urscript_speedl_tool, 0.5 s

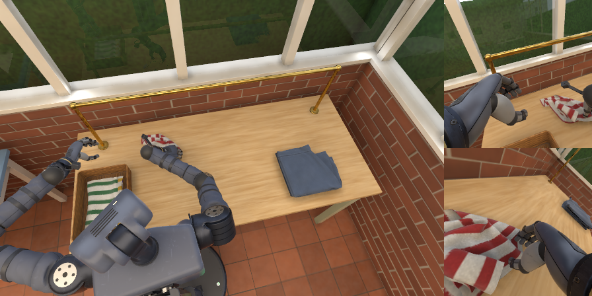R -243 1246 655, -3 100 8, 86 -2 51, 40, tips 15 19 124, 21 75 125, 4 74 125, -13 75 122, -27 77 109. L -540 1001 552, 42 80 43, 21 37 -90, 40, tips 15 -19 124, 21 -74 125, 4 -75 125, -12 -75 121, -28 -78 110. Base. Camera 1273, 3 87 50, 100 -3 0

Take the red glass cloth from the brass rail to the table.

speedl(in_tool([-0.001, -0.001, 0.020, 0.00, 0.00, 0.00]), a=5) # right
rq_move(148) # right
set_thumb([0.000, 0.000, 0.000]) # right
set_index([0.000, 0.000, 0.000]) # right
set_middle([0.000, 0.000, 0.000]) # right
set_ring([0.000, 0.000, 0.000]) # right
set_little([0.000, 0.000, 0.000]) # right
speedl(in_tool([0.000, 0.000, 0.000, 0.00, 0.00, 0.00]), a=5) # left
rq_move(149) # left
set_thumb([0.000, 0.000, 0.000]) # left
set_index([0.000, 0.000, 0.000]) # left
set_middle([0.000, 0.000, 0.000]) # left
set_ring([0.000, 0.000, 0.000]) # left
set_little([0.000, 0.000, 0.000]) # left
set_base([0.000, 0.000, 0.000])
